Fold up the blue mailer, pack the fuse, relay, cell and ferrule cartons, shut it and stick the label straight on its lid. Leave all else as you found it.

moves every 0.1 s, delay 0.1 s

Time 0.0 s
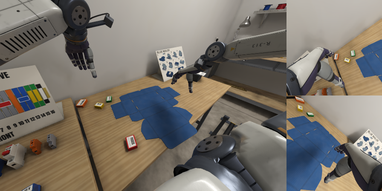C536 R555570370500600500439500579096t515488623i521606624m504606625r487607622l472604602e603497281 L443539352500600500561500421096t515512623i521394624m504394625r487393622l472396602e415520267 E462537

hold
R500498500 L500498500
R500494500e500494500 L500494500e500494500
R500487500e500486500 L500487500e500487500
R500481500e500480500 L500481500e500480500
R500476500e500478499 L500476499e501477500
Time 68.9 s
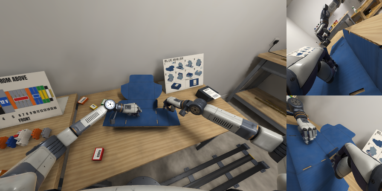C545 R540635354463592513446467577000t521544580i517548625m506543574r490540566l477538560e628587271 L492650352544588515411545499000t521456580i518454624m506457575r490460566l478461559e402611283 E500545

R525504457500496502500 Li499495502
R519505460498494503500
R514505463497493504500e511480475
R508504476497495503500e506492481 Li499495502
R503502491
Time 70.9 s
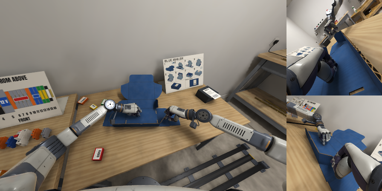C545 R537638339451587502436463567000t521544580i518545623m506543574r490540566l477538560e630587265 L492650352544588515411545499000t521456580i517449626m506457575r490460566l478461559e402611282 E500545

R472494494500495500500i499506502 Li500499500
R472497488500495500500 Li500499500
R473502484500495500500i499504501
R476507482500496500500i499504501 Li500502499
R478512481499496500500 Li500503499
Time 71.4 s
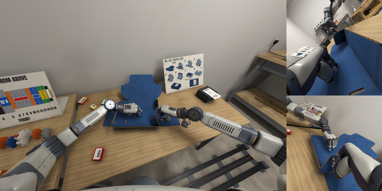C545 R524636336451587498430463561000t521544580i517547624m506543574r490540566l477538560e626590271 L492650352544588515411545499000t521456580i517449625m506457575r490460566l478461559e402611282 E500545

R483515483498495499500
R487514487498495498500i499505502 Li500503499
R494508494 Li500504499
Li501505498
Ri500502501 Li501506498
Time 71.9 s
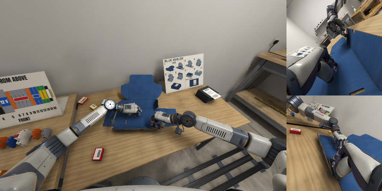C545 R515641327454588493425465556000t521544580i517550625m506543574r490540566l477538560e623594273 L492650352545588515411545499000t521456580i517449625m506457575r490460566l478461559e402611282 E500545

R500501501 Li500503498
Ri500501500 Li500503499
R504497507500500499500i500498499
R513487517501501498500 Li502509497
R523483526503502497500 Li502510496
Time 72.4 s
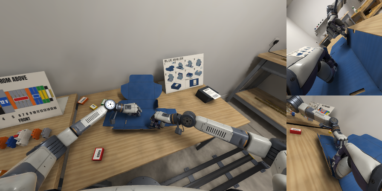C545 R516641327454588493425466556000t521544580i517549625m506543574r490540566l477538560e623593273 L492650352545588515411545499000t521456580i517450625m506457575r490460566l478461559e402611282 E500545

R532487528502502495500 Li502511495
R536490525501502494500i500502501 L497502499i502512495
R535487519501501493500 L491487498498499502500i501508497
R522481516502502493500e508481502 L482474498496497501500i501508497e479483499
R499475517505503493500 L472468498492493500500i500500501
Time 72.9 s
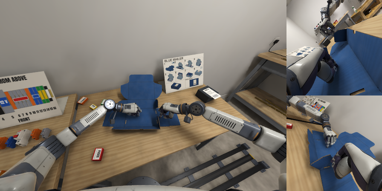C545 R531633339462592497423470557000t521544580i517548624m506543574r490540566l477538560e627586272 L491648351543589514410544498000t521456580i518458622m506457575r490460566l478461559e400610282 E500545

R476478516508504492500 L464473497489490500500i499495502
R458492511509505491500 L461478497488487500500i499494502
R452507505509505491500 L460482498488486500500i500499501
R455517502509505492500 L458486498489484499500i500498501
R463522500508505493500 L458489499490482499500
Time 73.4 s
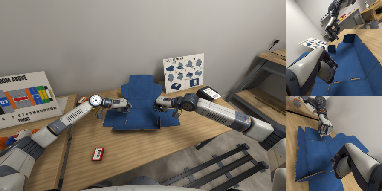C545 R520628346476596511423474559000t521544580i517548625m506543574r490540566l477538560e620587283 L474635349541591506413541474000t521456580i518455624m506457575r490460566l478461559e386600276 E500545

R468524499507504493500 L458493502489480499500i499498501e475479479
R474524499506503494500 L457496508489479499500e479479483
R481525500 L458500513489478498500e483482486
R487526500 L463503519489478498500
R491524500 L473507526491480497500
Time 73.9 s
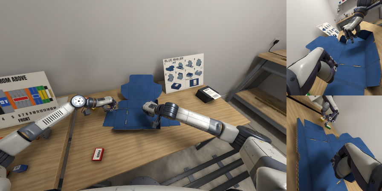C545 R505639346487597522425476561000t521544580i517548625m506543574r490540566l477538560e606601288 L451631352542591504430535437000t521456580i517453624m506457575r490460566l478461559e374590266 E500545

R493523500 L481510533493482497500
R493523501 L488513538494484497500
R494519501 L492511533496488498500
L497507518498493499500
hold
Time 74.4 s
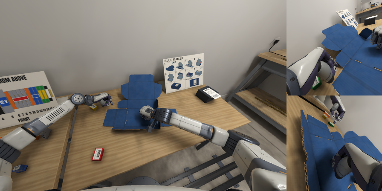C545 R500649347486596523425475561000t521544580i518546624m506543574r490540566l477538560e600607287 L442636368546589505455528415000t521456580i517453624m506457575r490460566l478461559e377591271 E500545

R500508498
Ri499502501
hold
Ri499503501
Ri499502501 L499501500
hold
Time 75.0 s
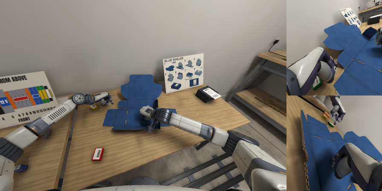C545 R500649347486596523425475561000t521544580i517547624m506543574r490540566l477538560e600607287 L441636370545589506457528414000t521456580i517453624m506457575r490460566l478461559e377592272 E500545

Ri499503501
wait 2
Ri499504501 L501513514492497493500
L504525527484493485500
L511530531482492483500
Ri499505501 L515525526486494487500
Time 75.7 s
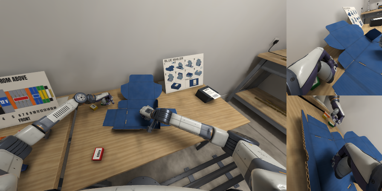C545 R500650347486596523425475561000t521544580i517547624m506543574r490540566l477538560e600607287 L442641374554584499463523410000t521456580i517453624m506457575r490460566l478461559e382596277 E500545

Ri499505502 L520511511496499496500
L523498498507503505500
Ri499506502 L518489488515507513500e485490491
L511487483518509516500
Ri499504501 L507485480513507513500
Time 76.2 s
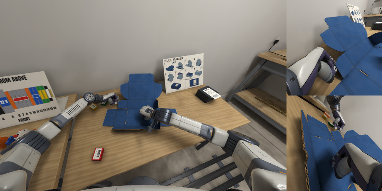C545 R500650347486596523425475561000t521544580i517547624m506543574r490540566l477538560e600607287 L452645378556583497463522410000t521456580i517453624m506457575r490460566l478461559e389599282 E500545

Ri499505502 L508485476507504509500
Ri499504501 L511484476504503506500i500498501
Ri499505502 L514486478503503505500
R499508499 L518488486501504505500
Ri499506502 L521489494500504504500
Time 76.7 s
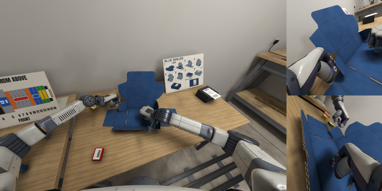C545 R500650347486596523425475561000t521544580i517547624m506543574r490540566l477538560e600607287 L457637367541591506451528417000t521456580i517451625m506457575r490460566l478461559e380592276 E500545

Ri499505501 L525492502501504502500
Ri499504501 L527496507502504501500
Ri499506502 L528500513i499500500
Ri498509503 L527505516
Ri499507502 L526511516
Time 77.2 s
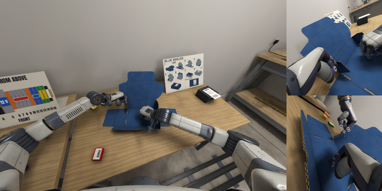C545 R500650347486596523425475561000t521544580i517547624m506543574r490540566l477538560e600607287 L469634367538592506445528421000t521456580i517452625m506457575r490460566l478461559e385593283 E500545

Ri499505501 L522516516500498500500e521508516
L517520515
Ri499506502 L512519513500498500500
L507513507500498500500
L501504502
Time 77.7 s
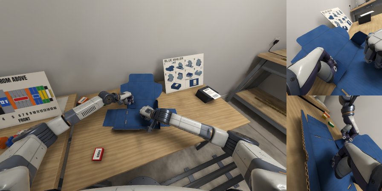C545 R500650347486596523425475561000t521544580i517546624m506543574r490540566l477538560e600607287 L480641375537592507447527420000t521456580i517452624m506457575r490460566l478461559e395598290 E500545

L490490492502500499500
L479478484503500498500
L469478480502500498500
Ri499507502 L463485482500499498500
L456492498493495495500
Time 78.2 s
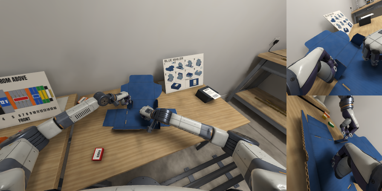C545 R500650347486596523425475561000t521544580i517547624m506543574r490540566l477538560e600607287 L473635370539592510448531420000t521456580i517452625m506457575r490460566l478461559e387595284 E500545

L452496516487490491500i500501500
L453497530484486487500
L460498535485484486500
L468498542486482486500
L476498544488483488500
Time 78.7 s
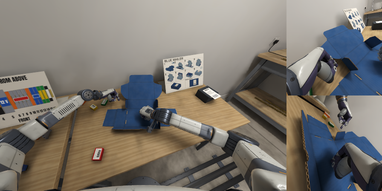C545 R500650347486596523425475561000t521544580i517548625m506543574r490540566l477538560e600607287 L451632377553585501469521407000t521456580i517453624m506457575r490460566l478461559e382592281 E500545

L487499531493489492500
L495501513
hold
hold
hold
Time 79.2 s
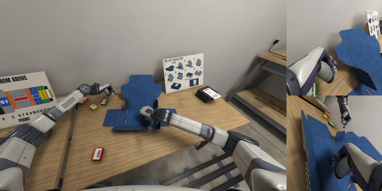C545 R500650347486596523425475561000t521544580i517548625m506543574r490540566l477538560e600607287 L445631389563578501486513402000t521456580i517453624m506457575r490460566l478461559e387593286 E500545

hold
hold
L500502502
hold
hold
hold
